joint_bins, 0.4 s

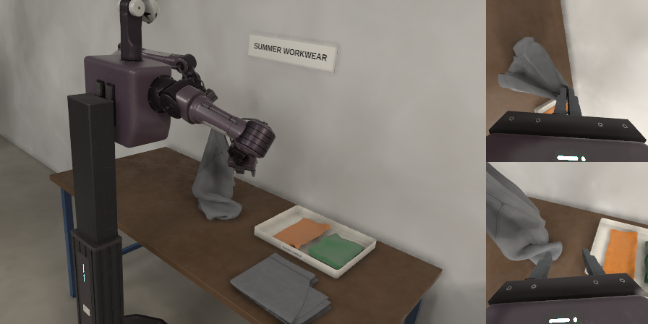R joints 23 79 -58 127 -17 -29 79, 460 -213 1082, 63 29 -72, 41 -91 -1, 60. L joints 103 37 -97 114 -68 -22 55, 545 64 1243, 56 -17 -81, 77 -27 59, 3. Torso joints 943. Base. Camera -802 -1220 1757, 72 59 -36, 65 -75 8

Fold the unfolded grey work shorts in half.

118 142 122 133 158 154 98 139 147 131 136 145 109 118 168 12 128 128 128 128
